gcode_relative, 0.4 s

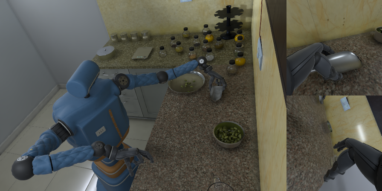R 557 -109 1011, 58 -6 -81, 42 87 24, 96, tips 17 -10 123, 29 104 124, 6 104 125, -13 40 66. L 553 669 894, 21 -48 -85, -92 -39 -1, 58, tips 17 -6 124, 27 -83 125, 6 -78 124, -14 -43 56. Camera 1104 -412 1900, -61 49 -62, 74 63 -23

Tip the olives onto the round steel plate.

T1 G91 G1 X-0.3 Y-0.4 Z0.2
T2 G91 G1 X1.1 Y-1.3 Z-14.5 A-0.2 B0.2 C-0.2 S43.1
